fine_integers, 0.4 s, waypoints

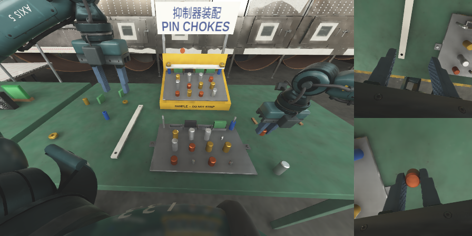R 505 -141 905, 16 6 -99, 36 -93 0, 21. L 339 328 1058, 0 1 -100, 29 -96 -1, 51. Base. Head 23 40. Camera 108 33 1216, 71 30 -64, 39 -92 0
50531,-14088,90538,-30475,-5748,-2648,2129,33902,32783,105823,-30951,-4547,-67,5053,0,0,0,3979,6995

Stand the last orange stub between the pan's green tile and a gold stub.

46656,-4870,91538,-30493,-5778,-2579,0,33849,32844,105804,-30917,-4540,-69,5053,12,-9,-1,3973,6993
